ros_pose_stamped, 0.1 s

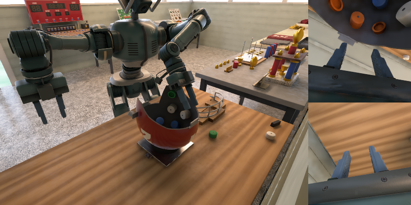R 503 -479 256, -1 -1 -100, -17 98 0, 41. L 609 -46 226, 64 7 -76, -37 90 -23, 54. Base. Camera 1020 -420 556, -75 41 -51, 48 88 0
right_pose: {position: {x: 0.5031, y: -0.4792, z: 0.2561}, orientation: {x: 0.087, y: -0.996, z: 0.002, w: 0.003}}
right_gripper: {position: 0.0405}
left_pose: {position: {x: 0.6091, y: -0.0456, z: 0.2265}, orientation: {x: -0.221, y: 0.913, z: -0.044, w: 0.340}}
left_gripper: {position: 0.0540}
base: {forward: 0.0000, left: 0.0000, turn_left: 0.000}

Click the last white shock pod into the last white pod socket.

right_pose: {position: {x: 0.5035, y: -0.4789, z: 0.2561}, orientation: {x: 0.087, y: -0.996, z: 0.003, w: 0.004}}
left_pose: {position: {x: 0.6236, y: 0.0058, z: 0.2336}, orientation: {x: -0.232, y: 0.913, z: -0.021, w: 0.336}}
base: {forward: 0.0001, left: 0.0000, turn_left: 0.000}
